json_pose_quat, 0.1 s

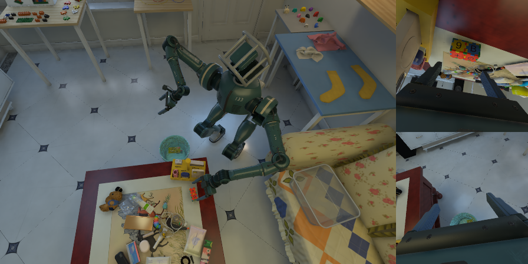R 411 -331 749, 52 -53 -67, -71 -71 1, 110. L 627 189 594, 60 -39 -70, 55 84 0, 91. Base. Camera 864 367 1738, -41 -33 -85, -67 74 3
{"right": {"position": [0.411, -0.331, 0.749], "rotation": [0.158, 0.844, -0.349, 0.375], "gripper": 0.110}, "left": {"position": [0.627, 0.189, 0.594], "rotation": [0.370, 0.264, 0.884, -0.111], "gripper": 0.091}, "base": [0.000, 0.000, 0.000]}

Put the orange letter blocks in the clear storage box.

{"right": {"position": [0.410, -0.332, 0.748]}, "left": {"position": [0.627, 0.190, 0.595], "rotation": [0.370, 0.264, 0.884, -0.112]}}
